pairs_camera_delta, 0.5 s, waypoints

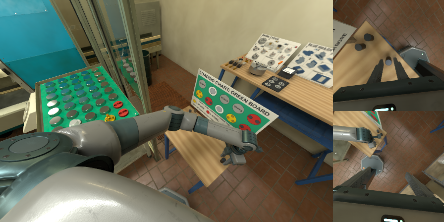R 442 161 228, 0 64 77, 91 32 -27, 128. L 349 293 699, 0 64 77, -1 77 -64, 38. Base. Head 25 50. Camera 763, 0 -64 -77

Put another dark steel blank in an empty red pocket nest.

R: position x=+0 y=+0 z=+0 | L: position x=+0 y=+5 z=+6 rotation rx=+0.1 ry=+0.1 rz=-0.1 | base forward=+0 left=+0 turn_left=+0.0
